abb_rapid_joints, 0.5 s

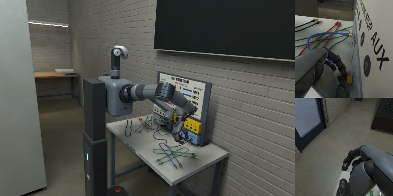R joints 97 113 -123 119 -101 95 31, 289 -491 227, 19 -48 -86, -98 -4 -20, 8, tips 17 29 108, 25 63 109, 6 44 75, -13 40 67. L joints 81 0 -118 34 -100 77 8, 622 43 45, 61 7 -79, 36 -91 20, 0, tips 14 -33 109, 24 -54 111, 6 -45 63, -14 -43 57. Torso joints 746. Base. Camera -543 -1181 807, 58 77 -27, 81 -59 6
T_ROB_R: MoveAbsJ [96.8,113.2,-122.8,118.6,-100.8,95.0,31.2], vmax, fine, tool0;
T_ROB_R: g_MoveTo 8.4;
T_ROB_R: Set_thumb [17.1,28.7,108.1];
T_ROB_R: Set_index [25.5,63.4,109.0];
T_ROB_R: Set_middle [5.6,43.8,75.1];
T_ROB_R: Set_ring [-13.1,40.5,67.0];
T_ROB_L: MoveAbsJ [80.8,-0.1,-117.8,33.9,-100.5,77.1,8.2], vmax, fine, tool0;
T_ROB_L: g_MoveTo 0.0;
T_ROB_L: Set_thumb [13.9,-33.1,109.2];
T_ROB_L: Set_index [24.5,-53.7,110.7];
T_ROB_L: Set_middle [5.6,-45.0,62.9];
T_ROB_L: Set_ring [-13.5,-42.7,56.9];
Set_torso [745.6];
Set_base [0.0,0.0,0.0];

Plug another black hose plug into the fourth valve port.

T_ROB_R: MoveAbsJ [96.6,112.6,-122.9,118.0,-100.6,94.6,31.0], vmax, fine, tool0;
T_ROB_R: g_MoveTo 8.9;
T_ROB_R: Set_thumb [16.7,28.1,108.2];
T_ROB_R: Set_index [25.5,63.3,109.0];
T_ROB_R: Set_middle [5.6,43.7,74.2];
T_ROB_R: Set_ring [-13.1,40.5,67.5];
T_ROB_L: MoveAbsJ [79.6,-2.4,-117.5,28.6,-100.7,76.6,5.5], vmax, fine, tool0;
T_ROB_L: Set_thumb [20.5,-55.0,95.8];
T_ROB_L: Set_index [23.5,-32.3,93.8];
T_ROB_L: Set_middle [5.6,-45.0,62.8];
T_ROB_L: Set_ring [-13.5,-43.1,56.1];
